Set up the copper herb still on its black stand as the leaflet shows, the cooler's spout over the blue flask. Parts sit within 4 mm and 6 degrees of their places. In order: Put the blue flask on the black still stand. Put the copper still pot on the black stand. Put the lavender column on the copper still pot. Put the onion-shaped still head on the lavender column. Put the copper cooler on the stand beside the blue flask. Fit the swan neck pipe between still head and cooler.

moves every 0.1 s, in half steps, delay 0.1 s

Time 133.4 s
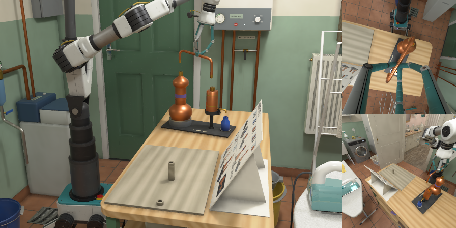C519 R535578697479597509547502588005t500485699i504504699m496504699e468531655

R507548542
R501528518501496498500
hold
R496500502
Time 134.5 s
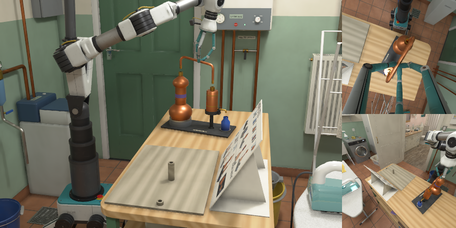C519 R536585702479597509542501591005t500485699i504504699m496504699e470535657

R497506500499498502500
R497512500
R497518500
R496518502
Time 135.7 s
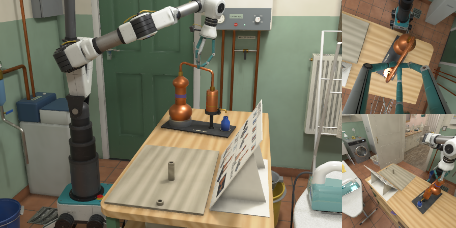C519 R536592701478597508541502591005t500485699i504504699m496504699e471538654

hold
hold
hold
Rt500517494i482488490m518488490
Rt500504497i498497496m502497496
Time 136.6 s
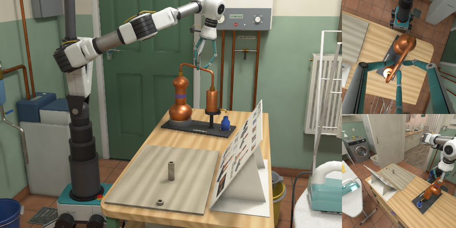C519 R536593701478597508541502591045t500470699i525514699m476514699e471539654

hold
Rt500501500
R499488502i499499500e501494514
R503470500e501488527
R506444499498500496500e497474536
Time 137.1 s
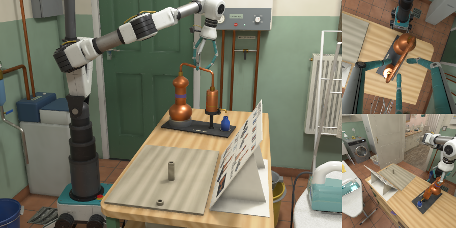C519 R536593701478597508541502591051t500468699i528516699m473516699e471539654

R508418499495500491500
R506406499492500481500
R502402501488500470500
R499414502488500467500
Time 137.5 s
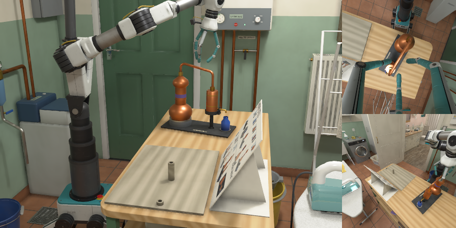C519 R539579700485599505542502591050t500469699i527516699m473516699e468530658

R496432502490500474500
R496458502493500484500
R497478503496500492500
R497492503
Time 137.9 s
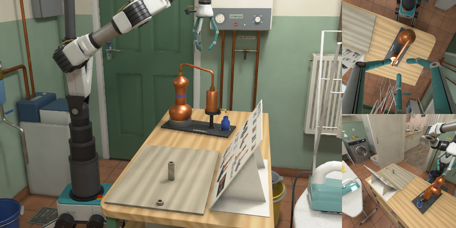C519 R539569700499600499542501591050t500469699i527516699m473516699e464525656

hold
hold
hold
hold
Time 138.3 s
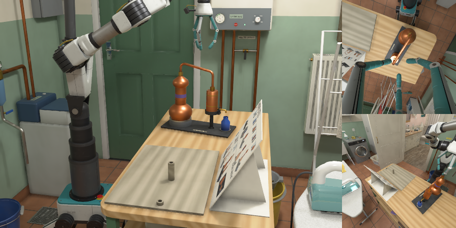C519 R539568700500600499542501591050t500469699i527516699m473516699e464525656

hold
hold
hold
hold
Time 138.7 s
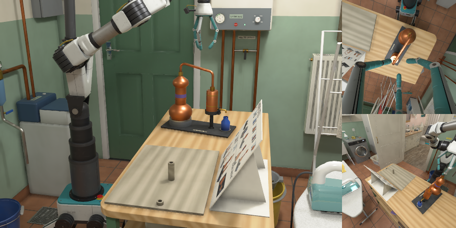C519 R539568700500600499542501591050t500469699i527516699m473516699e464525656

hold
hold
hold
hold
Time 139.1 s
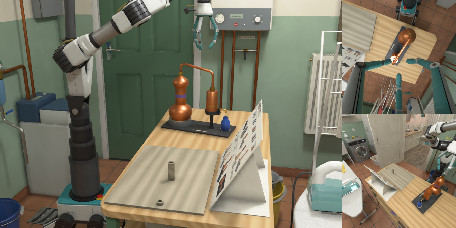C519 R539568700500600499542501591050t500469699i527516699m473516699e464525656

done
